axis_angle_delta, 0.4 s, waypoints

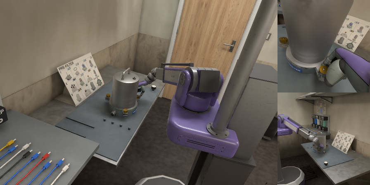R 403 -451 785, -3 35 -94, 100 8 -1, 4, tips 12 29 121, 18 64 123, 7 32 74, -8 28 68, -17 30 59. Base. Camera 194 845 1555, 13 -86 -49, -96 -23 14

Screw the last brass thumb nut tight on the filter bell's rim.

position: 0.1 -0.4 0.0; rotation: -0.02 -0.02 -1.00 17.3; gripper: 0.0; thumb: 1.2 3.8 -2.0; index: 0.5 -3.8 -1.7; middle: 0.0 0.0 -0.4; ring: 0.0 0.1 -0.4; little: 0.1 0.1 -0.1
base: 0.0 0.0 0.0
